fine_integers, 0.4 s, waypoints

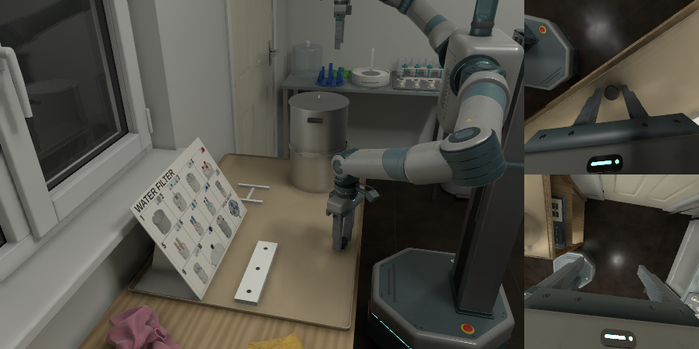R 525 -469 405, 0 0 -100, 0 -100 0, 128. L 404 468 25, 0 0 -100, 42 91 0, 50. Base. Camera 363 1464 790, 24 -84 -48, -97 -25 -3
52530,-46883,40511,-31409,-3,32,12800,40370,46818,2533,6775,30650,7,4973,0,0,0

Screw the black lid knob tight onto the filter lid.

52556,-46883,40498,-31407,-2,39,12800,40352,46847,2562,6781,30661,0,1973,2,20,-1
